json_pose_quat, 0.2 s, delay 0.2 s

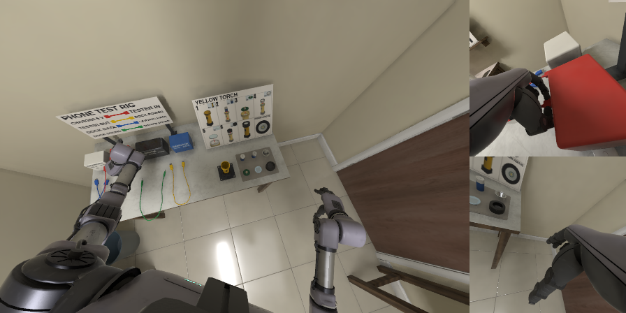R 382 -325 132, 0 0 -100, 100 0 0, 96, tips 15 -12 123, 26 105 124, 5 106 125, -16 106 122, -40 102 103. L 276 697 32, 7 11 -99, 70 -72 -3, 4, tips 15 -34 108, 22 -59 109, 5 -46 62, -12 -43 56, -28 -40 51. Base. Head 17 69. Camera 213 16 876, 35 11 -93, 30 -96 0
{"right": {"position": [0.382, -0.325, 0.132], "rotation": [0.001, -0.707, -0.707, 0.000], "gripper": 0.096, "thumb": [0.015, -0.012, 0.123], "index": [0.026, 0.105, 0.124], "middle": [0.005, 0.106, 0.125], "ring": [-0.016, 0.106, 0.122], "little": [-0.040, 0.102, 0.103]}, "left": {"position": [0.276, 0.697, 0.032], "rotation": [0.039, -0.925, -0.374, -0.054], "gripper": 0.004, "thumb": [0.015, -0.034, 0.108], "index": [0.022, -0.059, 0.109], "middle": [0.005, -0.046, 0.062], "ring": [-0.012, -0.043, 0.056], "little": [-0.028, -0.040, 0.051]}, "base": [0.000, 0.000, 0.000], "head": [0.300, 1.198]}

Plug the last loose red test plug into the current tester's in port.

{"right": {"position": [0.383, -0.325, 0.132]}, "left": {"position": [0.281, 0.699, 0.033], "rotation": [0.040, -0.923, -0.378, -0.054], "gripper": 0.000, "thumb": [0.020, -0.055, 0.097], "index": [0.021, -0.038, 0.094], "middle": [0.005, -0.046, 0.063]}, "base": [0.000, 0.000, -0.001]}
